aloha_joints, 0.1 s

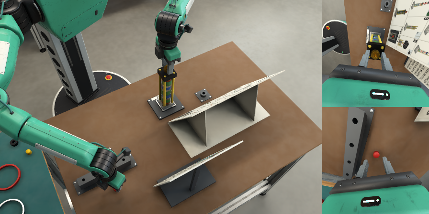R joints 91 45 -111 69 -82 71 -78, 704 -402 55, 0 0 -100, 98 18 0, 44. L joints 100 20 -92 90 99 -91 -43, 599 28 257, 0 0 -100, 92 -39 1, 35. Torso joints 606. Camera 1061 -548 1080, -36 42 -83, 76 65 0
[1.750, 0.355, -1.602, 1.573, 1.731, -1.595, -0.750, 0.31, 1.583, 0.780, -1.932, 1.200, -1.430, 1.245, -1.353, 0.40, 0.606]

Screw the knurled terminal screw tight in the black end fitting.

[1.770, 0.352, -1.629, 1.574, 1.749, -1.579, -0.219, 0.31, 1.583, 0.779, -1.933, 1.200, -1.430, 1.245, -1.353, 0.40, 0.606]
